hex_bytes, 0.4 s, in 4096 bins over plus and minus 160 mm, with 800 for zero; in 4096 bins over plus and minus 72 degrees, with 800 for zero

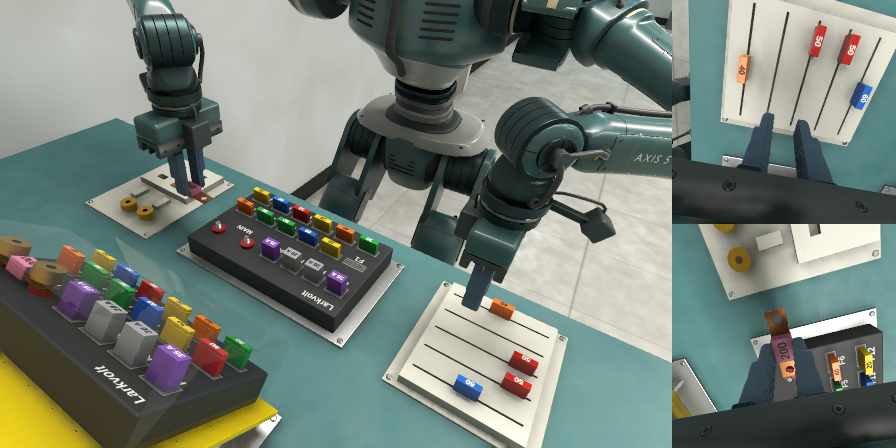R -202 367 554, -1 100 1, 57 0 82, 19. L 199 376 360, 0 100 0, -54 -1 -84, 22. Base. Camera 1265, 4 61 79, 100 -7 0

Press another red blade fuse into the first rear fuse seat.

43C7BE8337FF8047D5FFFB6D8C38B18047FD800CD3800800800
